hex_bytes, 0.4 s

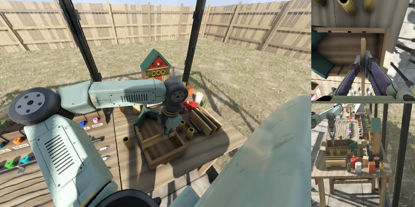R 50 430 284, -5 100 1, 44 3 -90, 8. Base. Camera 562, 0 65 76, 100 0 0

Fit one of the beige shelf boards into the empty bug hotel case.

82D8008727EF7CE801F3F800800800
